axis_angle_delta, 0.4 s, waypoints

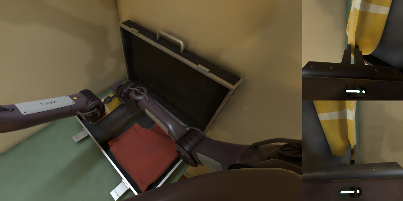R 709 -22 118, 64 29 -71, 65 29 71, 7. L 641 133 119, 65 28 -71, -64 -29 -71, 8. Base. Head -20 52. Camera 129 -25 760, 57 -21 -79, -34 -94 0

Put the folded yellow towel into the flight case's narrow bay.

right position: -5.9 -3.0 -4.3; rotation: -0.43 0.90 -0.02 12.0; gripper: 0.4
left position: -6.0 -2.8 -4.3; rotation: -0.38 0.93 0.03 12.3; gripper: 0.5
base: 0.0 0.0 0.0
